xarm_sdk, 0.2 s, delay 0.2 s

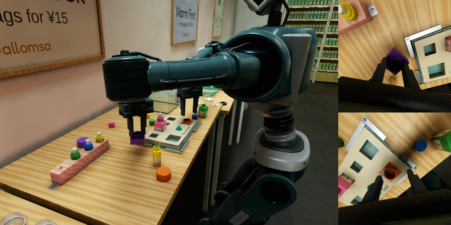R 329 -60 923, 1 1 -100, -47 -88 -1, 58. L 397 242 932, 0 1 -100, -46 -89 -1, 35. Base. Camera -37 808 1283, 44 -82 -36, -88 -48 1
right.set_servo_cartesian([328.6, -60.3, 923.2, -179.4, 0.0, -27.9])
right.set_gripper_position(448)
left.set_servo_cartesian([397.0, 242.5, 931.7, -179.3, 0.3, -27.5])
left.set_gripper_position(273)
base.move(0.0, 0.0, 0.0)

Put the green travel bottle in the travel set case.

right.set_servo_cartesian([316.3, -149.1, 965.4, -179.6, -0.3, -14.2])
left.set_servo_cartesian([340.3, 162.0, 952.9, -179.4, 0.5, -45.4])
left.set_gripper_position(227)
